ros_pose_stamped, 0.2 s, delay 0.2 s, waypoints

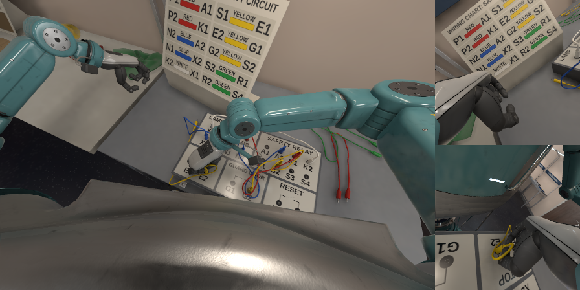R 255 68 905, 0 1 -100, -49 87 1, 0, tips 17 35 105, 19 56 107, 7 44 68. L 495 333 981, -7 -13 -99, -90 45 1, 9, tips 18 -29 107, 18 -64 107, 7 -44 74. Base. Camera 126 9 1353, 44 6 -90, 14 -99 0
right_pose: {position: {x: 0.2548, y: 0.0682, z: 0.9046}, orientation: {x: 0.256, y: -0.967, z: -0.004, w: 0.001}}
right_gripper: {position: 0.0000}
right_thumb: {thumb_x: 0.0174, thumb_y: 0.0352, thumb_z: 0.1053}
right_index: {index_x: 0.0192, index_y: 0.0562, index_z: 0.1067}
right_middle: {middle_x: 0.0065, middle_y: 0.0440, middle_z: 0.0677}
left_pose: {position: {x: 0.4948, y: 0.3333, z: 0.9813}, orientation: {x: 0.525, y: -0.848, z: 0.036, w: 0.065}}
left_gripper: {position: 0.0093}
left_thumb: {thumb_x: 0.0177, thumb_y: -0.0294, thumb_z: 0.1067}
left_index: {index_x: 0.0177, index_y: -0.0638, index_z: 0.1072}
left_middle: {middle_x: 0.0066, middle_y: -0.0435, middle_z: 0.0740}
base: {forward: 0.0000, left: 0.0000, turn_left: 0.000}

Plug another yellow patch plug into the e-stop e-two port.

right_pose: {position: {x: 0.2543, y: 0.0678, z: 0.9227}, orientation: {x: 0.255, y: -0.967, z: -0.005, w: 0.000}}
right_gripper: {position: 0.0113}
right_thumb: {thumb_x: 0.0174, thumb_y: 0.0286, thumb_z: 0.1072}
right_index: {index_x: 0.0174, index_y: 0.0654, index_z: 0.1076}
right_middle: {middle_x: 0.0065, middle_y: 0.0430, middle_z: 0.0729}
left_pose: {position: {x: 0.4894, y: 0.2913, z: 0.9548}, orientation: {x: 0.559, y: -0.827, z: 0.032, w: 0.046}}
left_gripper: {position: 0.0096}
left_index: {index_x: 0.0186, index_y: -0.0631, index_z: 0.1070}
left_middle: {middle_x: 0.0065, middle_y: -0.0436, middle_z: 0.0742}
base: {forward: -0.0001, left: -0.0001, turn_left: 0.000}
